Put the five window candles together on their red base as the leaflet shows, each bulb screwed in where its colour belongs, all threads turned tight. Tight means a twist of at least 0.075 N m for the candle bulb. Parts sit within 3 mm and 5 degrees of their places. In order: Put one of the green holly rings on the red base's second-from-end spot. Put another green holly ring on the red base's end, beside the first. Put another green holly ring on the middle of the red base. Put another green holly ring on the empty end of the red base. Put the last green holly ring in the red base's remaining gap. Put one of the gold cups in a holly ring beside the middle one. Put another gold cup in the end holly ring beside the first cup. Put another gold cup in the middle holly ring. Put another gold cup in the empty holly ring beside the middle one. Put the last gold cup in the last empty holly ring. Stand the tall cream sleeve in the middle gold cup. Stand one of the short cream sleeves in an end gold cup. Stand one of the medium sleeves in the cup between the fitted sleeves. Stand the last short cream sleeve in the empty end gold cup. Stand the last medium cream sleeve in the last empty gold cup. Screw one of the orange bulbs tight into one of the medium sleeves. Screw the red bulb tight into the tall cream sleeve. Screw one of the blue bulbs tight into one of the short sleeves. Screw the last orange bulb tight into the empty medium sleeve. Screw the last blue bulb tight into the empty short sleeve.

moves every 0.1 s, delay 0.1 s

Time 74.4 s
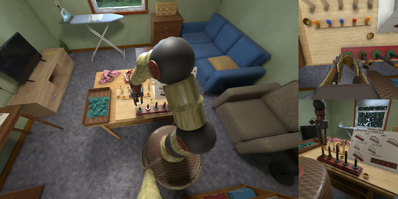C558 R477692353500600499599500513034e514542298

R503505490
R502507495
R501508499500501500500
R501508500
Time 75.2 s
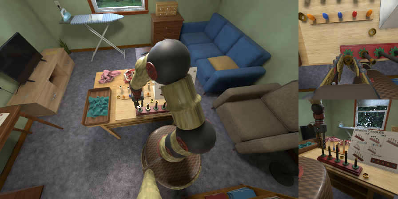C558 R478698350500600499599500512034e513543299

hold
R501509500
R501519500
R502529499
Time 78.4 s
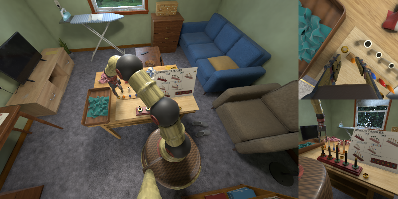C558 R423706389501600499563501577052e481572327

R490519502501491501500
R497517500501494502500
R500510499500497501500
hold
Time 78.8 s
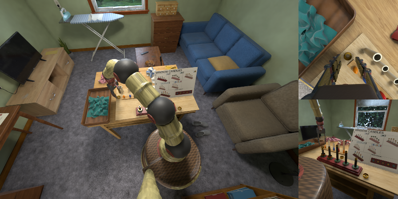C558 R419714390500600499554501584052e476579329

hold
hold
hold
R502509500
R502519500
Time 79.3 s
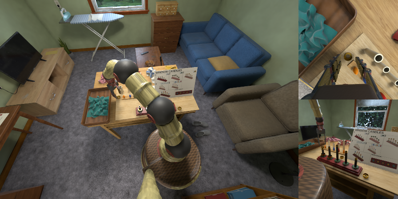C558 R418714390500600499554501584052e476580330

R502524499
R500518500
R501509499
hold
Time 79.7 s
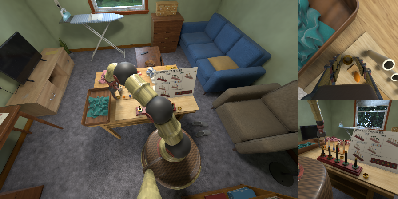C558 R419723390500600499554501584052e474585331

hold
R502498499500500501472
hold
hold
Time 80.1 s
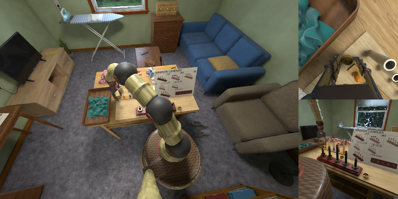C558 R419723390500600499554501584052e474585332

hold
hold
hold
hold
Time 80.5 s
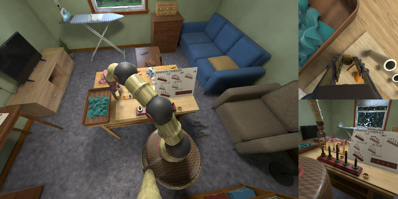C558 R419724390499600499554501584039e474585332

hold
hold
hold
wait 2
R501485500
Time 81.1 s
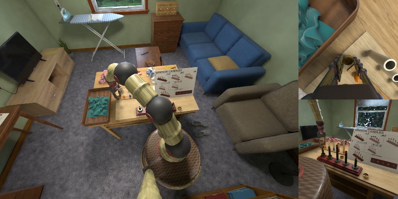C558 R419723390499600499554501584034e474585332

R503471499
R509456497501502500500
R519452493500504500500
R531455490500507500500
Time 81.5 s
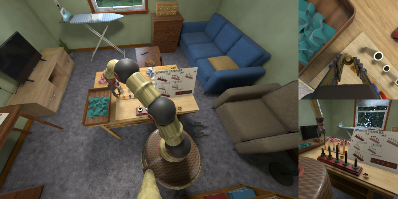C559 R421712389499600500556500583034e477578329

R543463487499510499500
R551473484499513499500
R554479483499514499500
R556481482499514499500
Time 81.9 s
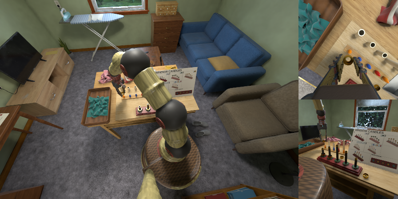C558 R437698384499600500567501574034e488563322

R557481482499513499500
R556481482499513499500
R557481482499514499500
R556481482499514499500
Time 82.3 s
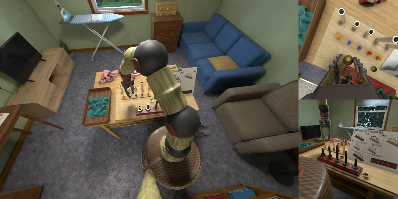C558 R459691377499600500580501560034e502552314

R556481482499514499500
R556482482499514499500
R557482482499514499500
R557481482500514499500
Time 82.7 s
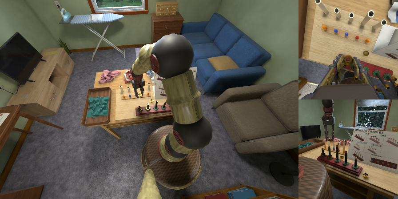C558 R481684370498600500590502544034e515543304

R556481482500514499500
R555481483499513498500
R552483484499513498500
R544486486499511499500
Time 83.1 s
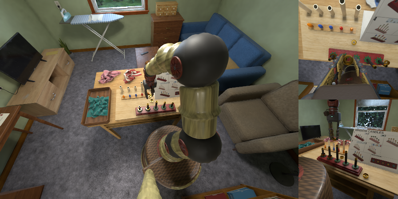C558 R502677364499600500597501526034e526537292

R534490488499509499500
R522498493499507499500
R512505497500505499500
R505506498500503499500
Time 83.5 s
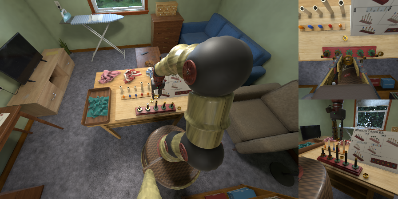C558 R514674361499600499599501514034e531534285

hold
hold
hold
R501499499
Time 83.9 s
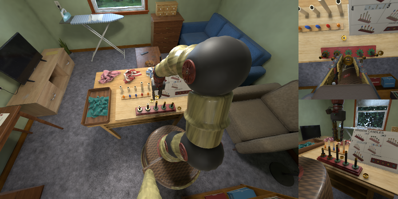C558 R515676360500600500599500513034e532535285

hold
hold
hold
hold
R502501492
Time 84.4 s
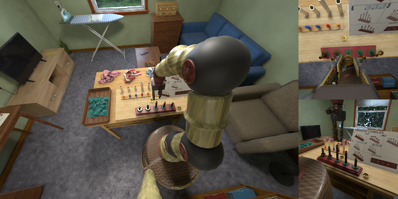C558 R515676360500600500599500512034e531535285

R503504487
R503506486
R502506490
R501507494
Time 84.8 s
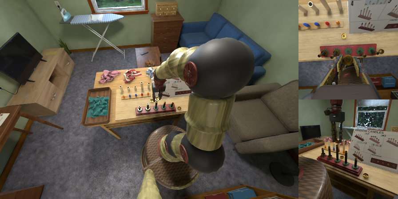C558 R516678356500600500599501512034e532535284

R500507498
R500507500
R501507500
hold
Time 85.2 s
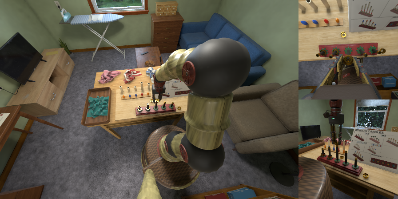C558 R516681355500600499599500512034e531535285

R501500499
hold
hold
hold
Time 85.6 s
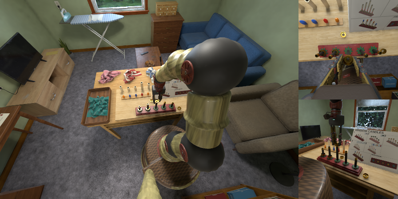C558 R516682355500600500599500512034e531536286

R500504500
R500509500
R501508500
hold
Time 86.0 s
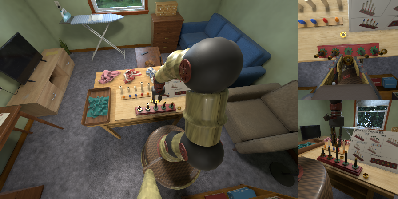C558 R515685355500600499599500512034e531537288

R501499499
hold
hold
R501510499
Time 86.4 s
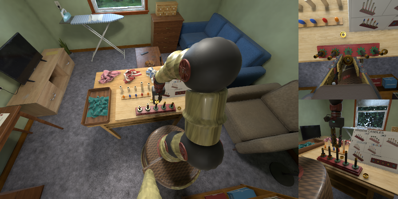C558 R516685355500600500599500512034e531537289

R501522499
R501536499
R500542500
R501543499
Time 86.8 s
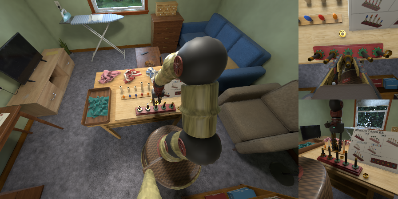C558 R516696355500600499599500512034e529540296

R501538499
R501529499
R501521499500500500511
R501511499
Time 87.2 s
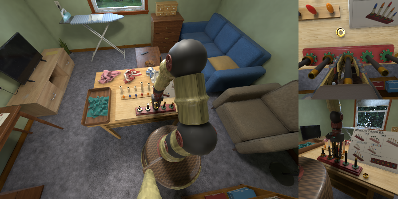C558 R516711355500600499599500512034e527548308

hold
hold
hold
hold
